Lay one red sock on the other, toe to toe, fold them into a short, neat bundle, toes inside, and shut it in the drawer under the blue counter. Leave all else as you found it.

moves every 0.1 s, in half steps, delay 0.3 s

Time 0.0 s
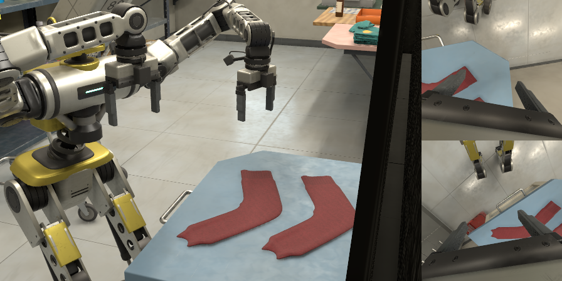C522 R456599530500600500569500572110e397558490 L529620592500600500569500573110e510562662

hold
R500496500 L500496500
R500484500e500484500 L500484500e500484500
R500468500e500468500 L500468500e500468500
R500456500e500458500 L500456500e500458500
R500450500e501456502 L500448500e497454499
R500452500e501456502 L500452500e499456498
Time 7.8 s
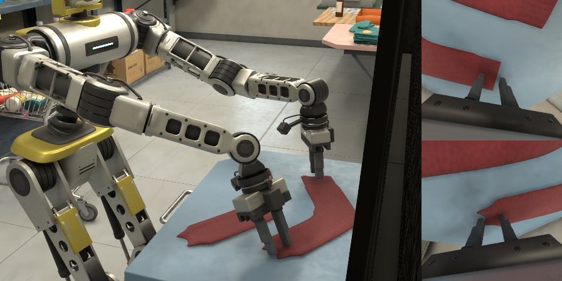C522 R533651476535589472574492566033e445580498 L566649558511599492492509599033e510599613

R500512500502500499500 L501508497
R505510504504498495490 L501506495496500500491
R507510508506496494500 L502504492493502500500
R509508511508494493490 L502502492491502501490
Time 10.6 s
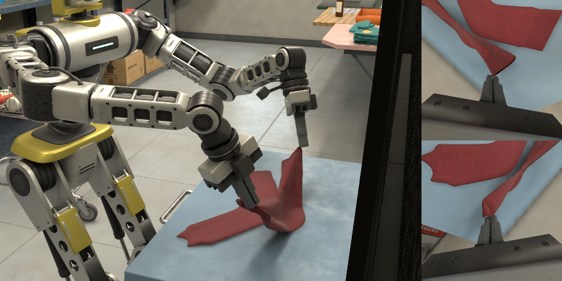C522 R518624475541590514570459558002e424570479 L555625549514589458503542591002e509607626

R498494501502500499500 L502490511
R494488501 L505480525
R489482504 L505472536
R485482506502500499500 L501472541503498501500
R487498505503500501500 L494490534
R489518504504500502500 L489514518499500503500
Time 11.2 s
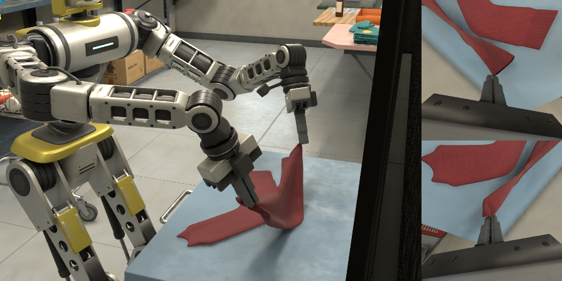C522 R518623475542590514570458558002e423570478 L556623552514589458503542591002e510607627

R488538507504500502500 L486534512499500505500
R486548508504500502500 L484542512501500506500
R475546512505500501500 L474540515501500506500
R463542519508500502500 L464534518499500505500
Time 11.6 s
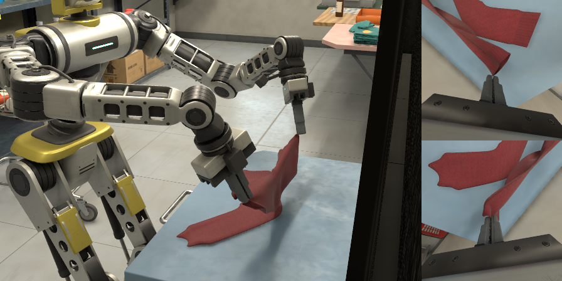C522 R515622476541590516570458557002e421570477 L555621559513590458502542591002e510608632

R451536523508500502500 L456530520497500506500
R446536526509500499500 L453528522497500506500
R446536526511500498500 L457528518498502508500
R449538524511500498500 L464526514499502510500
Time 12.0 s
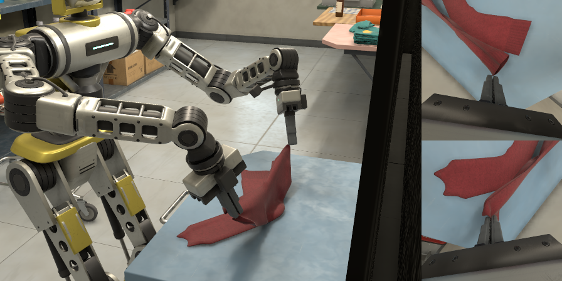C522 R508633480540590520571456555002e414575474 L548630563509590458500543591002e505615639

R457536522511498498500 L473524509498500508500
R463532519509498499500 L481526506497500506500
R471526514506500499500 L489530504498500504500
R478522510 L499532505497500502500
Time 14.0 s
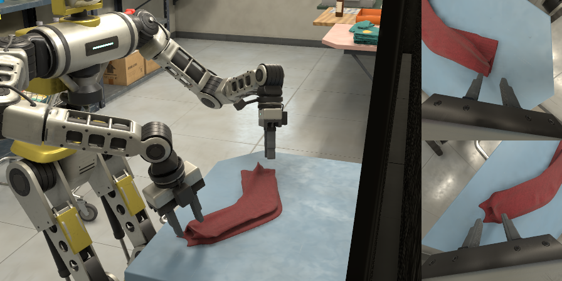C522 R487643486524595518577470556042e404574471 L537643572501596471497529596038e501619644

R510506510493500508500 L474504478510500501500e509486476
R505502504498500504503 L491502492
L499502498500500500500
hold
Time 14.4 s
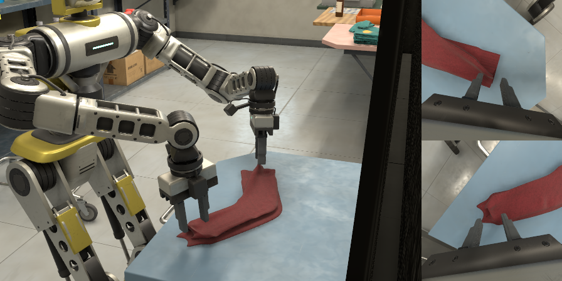C522 R490644489509599507581489558042e415572474 L529643567501599490496510599041e507613637

hold
hold
R498502501 L503500501
R495506503 L515504498500502500500
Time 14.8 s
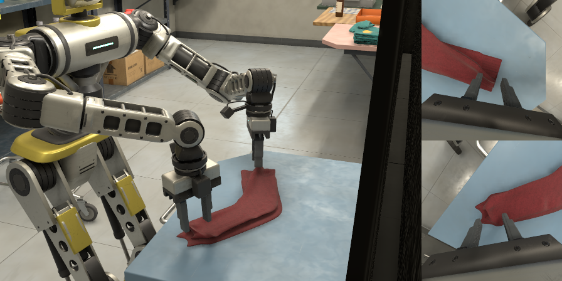C522 R490644489507600506581491558045e417572475 L528644565500600491496509600041e507612635

R495514503 L523512496500504500500
R497530502 L512526497
R500542500 L497536499
R501540502 L488538500
R501534502 L487524501
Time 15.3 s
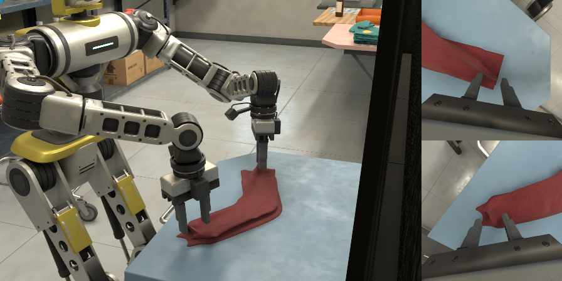C522 R489646490507600506581491558045e417572475 L531646565500600491498509600041e507611635

R498528501500500500497 L491508501
R498524501500500500508 L497508499
R498518501 L500510500
R498516501504500500495 L499510498500500500495
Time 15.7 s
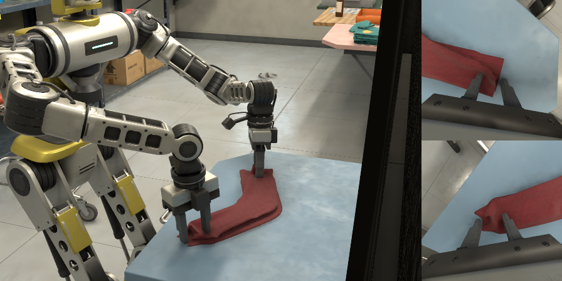C522 R490651490508600504581491558043e418576476 L529651565500600491498509600041e506614636

R498512501
R501512502506500499490 L499510494497500502489
R505510504507500496490 L499508491494500501500
R507510508506500494490 L499508491494500501490
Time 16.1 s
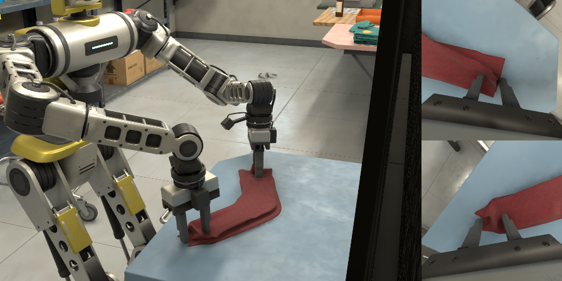C522 R490651490508600504581491558038e418575476 L529651565501600491498509600037e505614636

R509510508508500493490 L500508488493500500490
R509510508508500493490 L500508488491500501492
R509508508507500492490 L500508488491500501500
R509508508505500493493 L500508488494500501492
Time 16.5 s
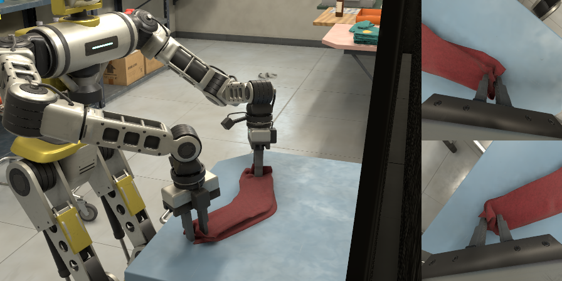C522 R491651491511599507581487558019e417576475 L529651563500599486498514599016e505615637

R507508505504500495495 L499508491496500500495
R505508504 L500508493
R504510502 L500508496
L500508496
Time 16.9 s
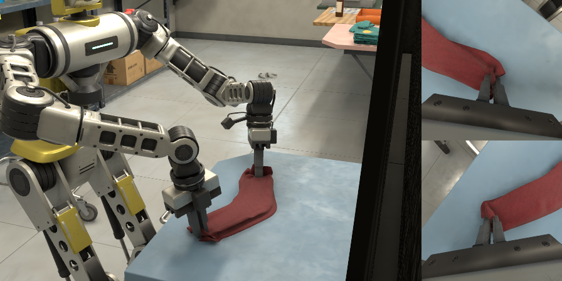C522 R493651492517598511580480557005e416577475 L529651561500598480498520598009e504616637

hold
R498510501501500502490
hold
hold
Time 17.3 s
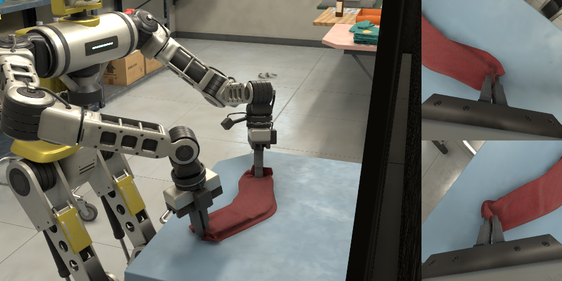C522 R494651493518598512579479557005e416577475 L529651560501598479498521598005e504616637

hold
R508494507499498505500 L500508500497500502500
R518476515496496509500 L500508500493500500500
R531458522493494511500 L500506500488500500500
R536448523489492513500 L500504500484500500500
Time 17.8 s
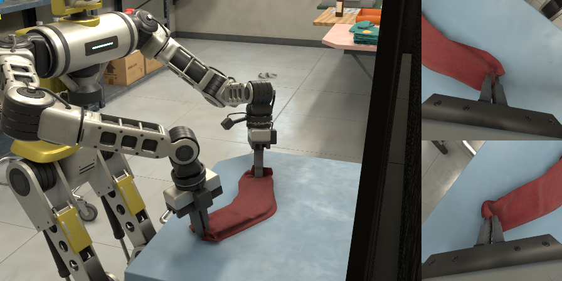C522 R494651493517598512580479557004e416578475 L529651560501598479498521598005e504616637

R536452523488488516500 L500502500479500500500
R537462525487484517500 L500500500477500500500
R537470525484480516500 L500500500477500500500
R536478526482476517500 L502498499479500500500
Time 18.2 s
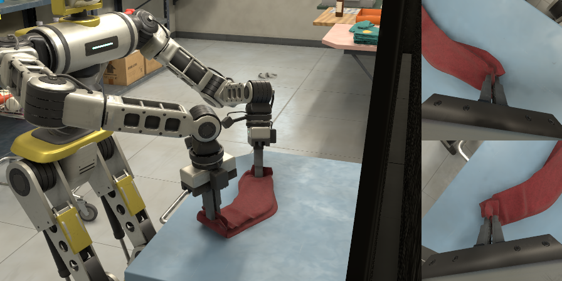C522 R500642497507600506578490562004e425573479 L529651560501595469498531595005e503618641

R532488528479474516500 L502498499484500500500
R528500532478474515500 L502498499488500500500
R523506535479474512500 L499498498493500500500
R520512535477476508500
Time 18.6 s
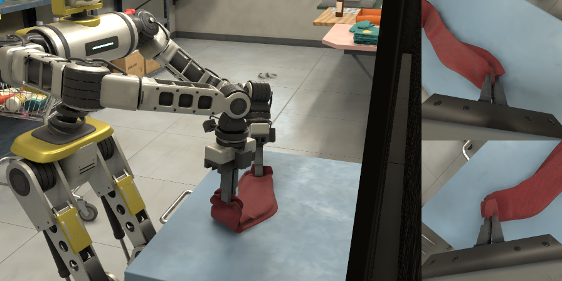C522 R508636503494600495567508574004e440569491 L529650560501589454498546589005e499620648

R519520533477480508500 L500500500
R518526531477484508500
R517534529478490506500
R515538526480492505500
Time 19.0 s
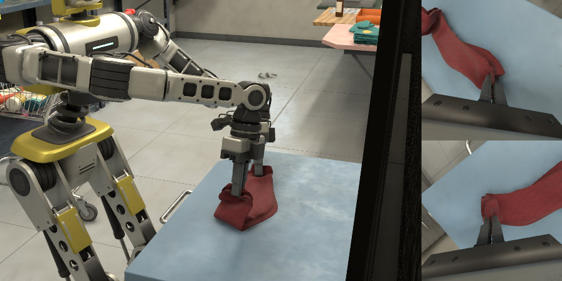C522 R513638511489596476551526582004e450569504 L529650560501587450498550587005e498621651

R511530519487494501500
R507520512492498498510
R504510507496500498507
R506506510500500496506
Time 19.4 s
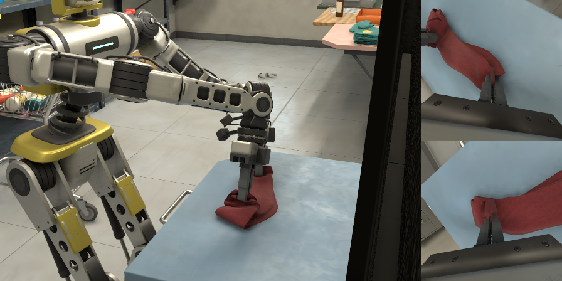C522 R516645517486591461543541580004e457574518 L529650560501587450498550587005e498621651

R511502515501500495500
R511498519504498495511
R513494523511498496500
R515488522519498494504
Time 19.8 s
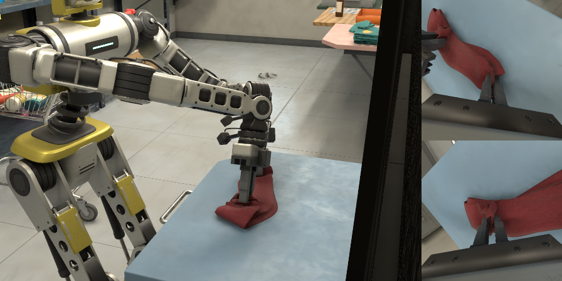C522 R518647519489590459544542579020e458576521 L529650560501587450498550587005e498621651

R509478516525500495500
R499466510527500498500
R485454506528498500500
R472448504527500498505
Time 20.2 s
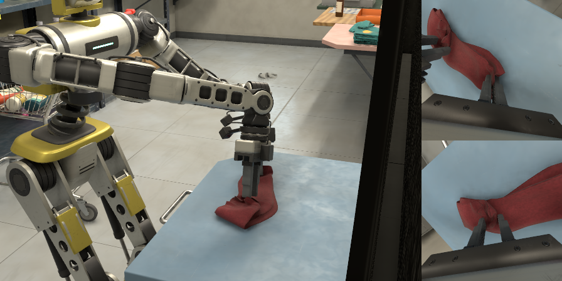C522 R521645524493595468544531584028e458575521 L529650560501587450498550587005e498621651

R456462504523516496500
R442478508518534494500
R428488511514552492500
R417492513511566491503
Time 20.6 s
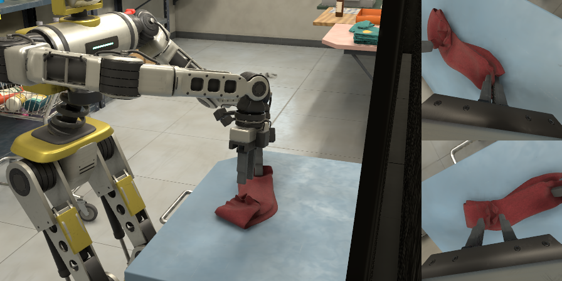C522 R517635525494599488546513588033e454570510 L529650560501587450498550587005e498621651

R415496512508574493500e441484437
R417500513504576495500
R422510513502576499500
R427520510501576502500
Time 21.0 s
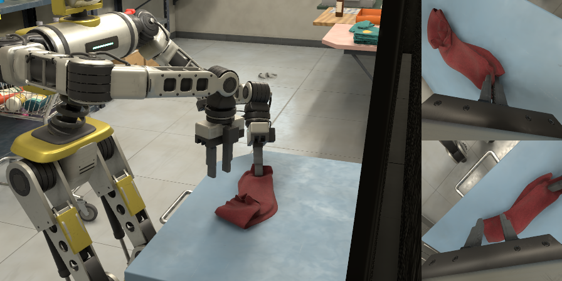C522 R500632527499600499578502563036e442567493 L529650560501587450498550587005e498621651

R431530508499576503500
R433538508499574503500
R440546509500564500500
R451552507500550500500
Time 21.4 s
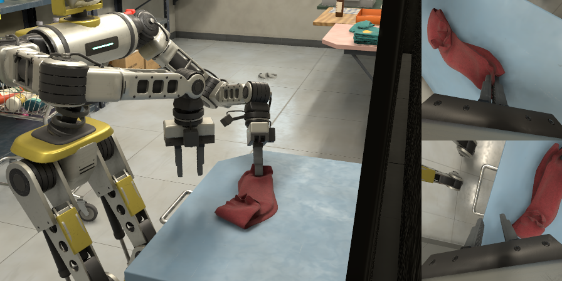C522 R482636530500600500600500503036e430566482 L529650560501587450498550587005e498621651

R469552506500528500500
R484546505
R493526504
R498508501
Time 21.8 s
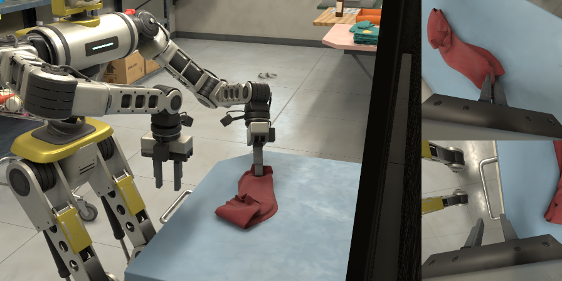C522 R471647531500600500594500466036e426571479 L529650560501587450498550587005e498621651

hold
hold
R502520499 L499476487507502500500
R502540499 L499450470517506502500
R502554499 L501432453526510501500
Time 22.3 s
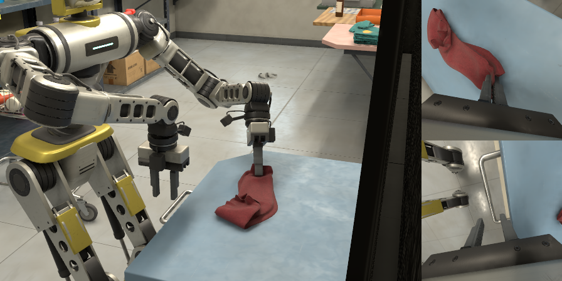C522 R470650532500600500594500466036e426573480 L529650560501587450498550587005e498621651

R501560497500498500500e507528508 L501424442530512499500
R500550500e507522508 L501426433530516496500
R500534500e507516508 L500438428530522496500
R502520499 L501448421528528496500
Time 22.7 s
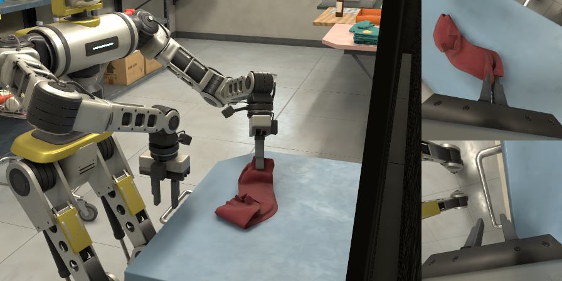C522 R471658532500600500594500466036e427577481 L529641554499592460502540592005e504616639

R502508499500500500470 L497456419527532494500
L489470428527532491500
R500500500500500500469 L480486438525534488500
R497500502 L475502448522534483500
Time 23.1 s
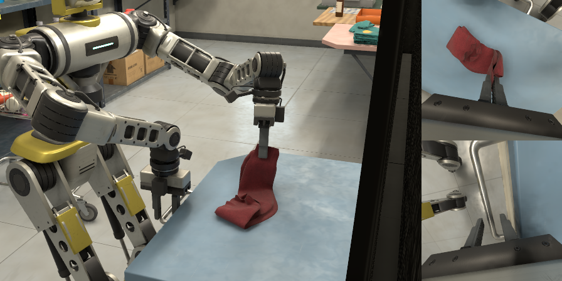C522 R471666532500600500594500467036e428581482 L529626536496599485521515597004e509594605

R490500503 L471512454520532475500
R475500509 L469522458517530469500
R461500513 L467526459512526468500
R445500520 L467538459506518466500
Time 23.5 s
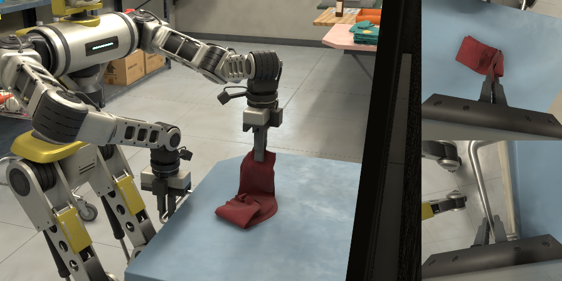C522 R471666531499600500594500467012e428581482 L525623524503600503542496590004e502584590

R431500524 L470548460501512465500
R421500527 L472558463497508463500
R419498528 L475562468493506465500
R421498527 L483548478494502478500
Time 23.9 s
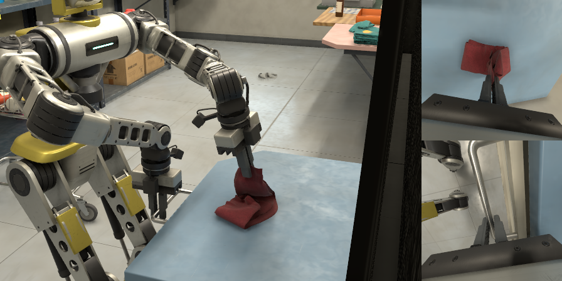C522 R462666535500600500594500467012e424582480 L518631514531594510555474579004e490586580

R424498525 L491526489496500493510
R423498523e484510493 L494510494497502499508
R423498523e489512497 L493504492497502502514
R430498522 L489498488495502507500
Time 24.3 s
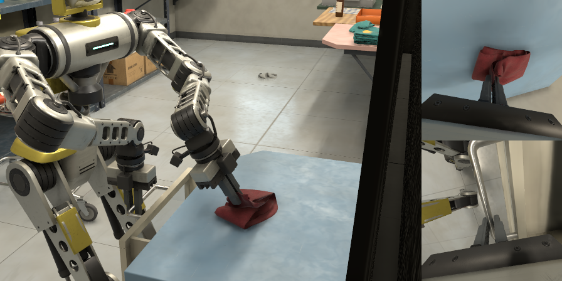C522 R448666540501600500594499467012e421584479 L514641508550586505551465579004e485591578

R442498515 L485492486494504513510
R461498509 L487480485495506515500
R479498503 L492472491497506518519
L495476499499504519500
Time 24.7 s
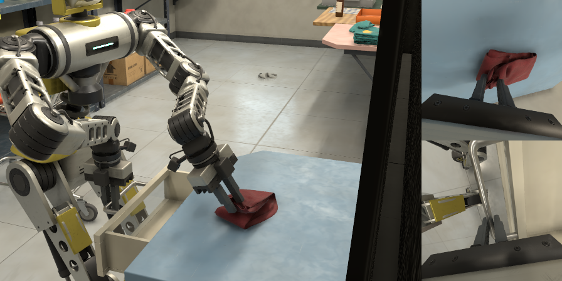C522 R433666545501600500594499467012e418588478 L512643507548587502553469579024e484592577

L500484507498504517516
L502492515499504514500e526500517
L502498520500502512500e528502521
L501500513
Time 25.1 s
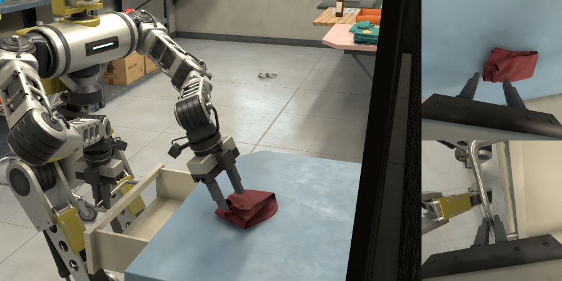C522 R429666547501600500594500467012e417590478 L510638505537593498559478578052e486589578

L500500504
hold
hold
L505514497499500498500
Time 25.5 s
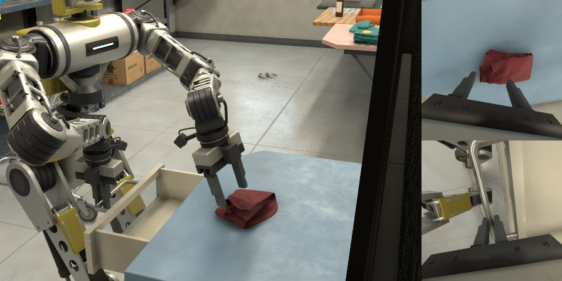C522 R429666547500600501594500467012e417590478 L510637508529596497562484577068e491590582

L513536495497500495500
L511544496497500495500
L503542498
L500536500
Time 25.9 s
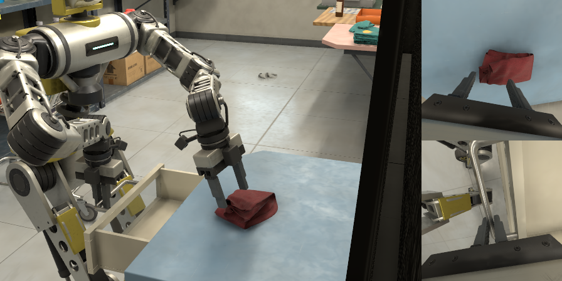C522 R429666547500600501594500467012e417590478 L511639508530595496562484577068e491590581

L501524502
L500514500
L502510499
L503508501500500500496
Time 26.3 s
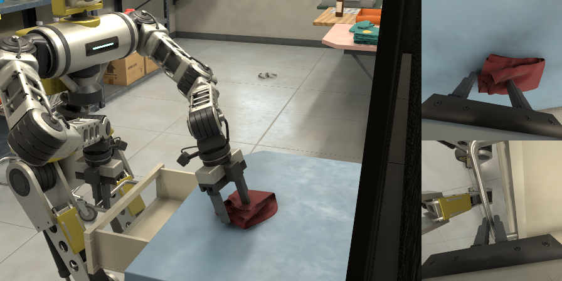C522 R429666547500600501594500467012e417590478 L512648507532595496561483577068e489594582

L504506502
L505504504500500500485
L507502508502500499500
L509504511502500499490
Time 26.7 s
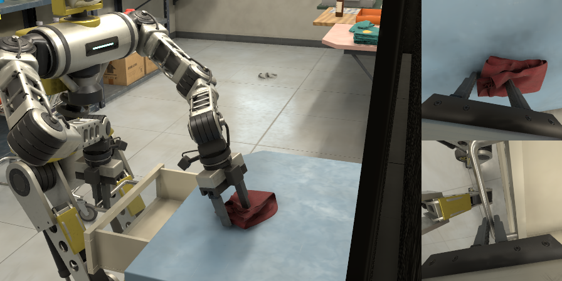C522 R429666547500600501594500467012e417590478 L513649508532595496561483577064e489595582

L512504514502498499490
R495498496 L513506515502498499490
L514506517502498499490
L513506515502500499490
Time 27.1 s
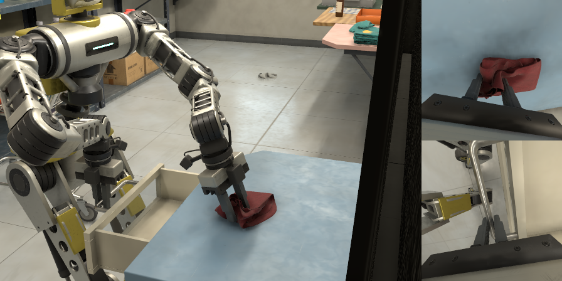C522 R429666547500600501594500467012e417590478 L514649510533594497561481577039e490595583

L512506514502500499490
L508506509502500499490
L507506508501498502490
L506504506501498502493
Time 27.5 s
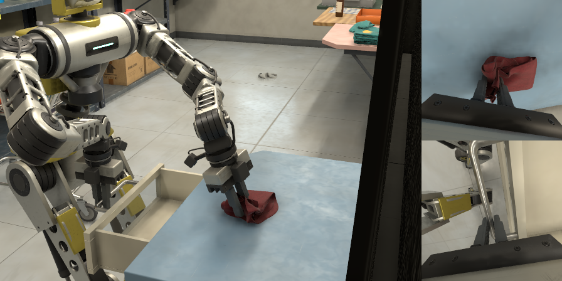C522 R429666547500600501594500467012e417590478 L517649512534594497561480577020e492596585

L507500508500500500493
L510484510497502502494
L515462514496502505494
L517444518495502507494
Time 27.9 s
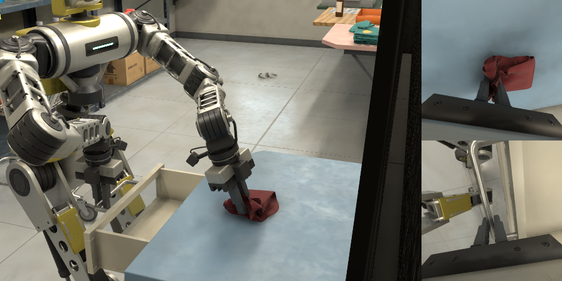C522 R429666547500600501594500467012e417590478 L518648513534594498561480577012e494596587

L514438520494500510500
L505436532496496514500
L489434550502492520500
L476434562506488527500
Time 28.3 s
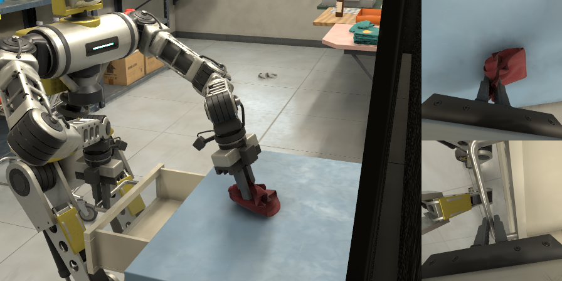C522 R429666547500600501594500467012e417590478 L521638517529596493562487577012e500594592

L465436568507484528500
L465448564507482528500
L471462554507484524500
L479476535505490516500
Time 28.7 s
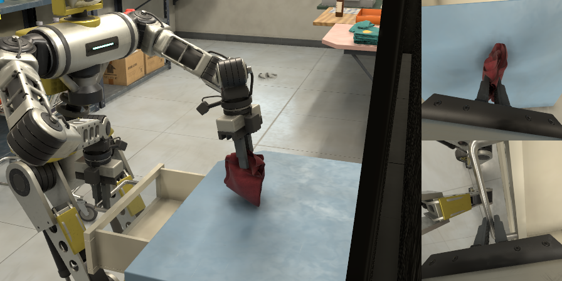C522 R429666547500600501594500467012e417590478 L518625528515599496558495581011e505593598

L488490516
L496498505502498503500
hold
hold
